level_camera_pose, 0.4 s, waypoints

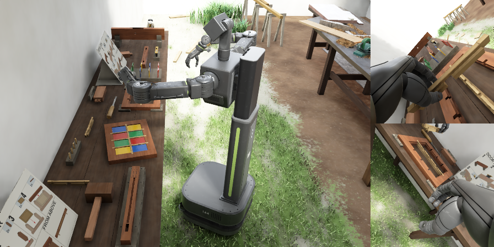R 70 926 2121, 0 100 0, -94 0 -33, 40, tips 13 13 105, 18 65 105, 4 66 105, -11 66 102, -23 68 92. L -309 925 1833, -3 94 34, -9 34 -94, 14, tips 13 -25 105, 18 -52 106, 3 -51 105, -11 -49 102, -23 -49 92. Base. Camera 1076, 1 55 83, 100 -2 0
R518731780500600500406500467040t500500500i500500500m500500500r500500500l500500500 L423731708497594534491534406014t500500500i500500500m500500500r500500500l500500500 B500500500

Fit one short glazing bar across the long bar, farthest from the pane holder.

L423731708497594534491534406000t499491498i500505499m500501500r500501500l500499500 B500496489
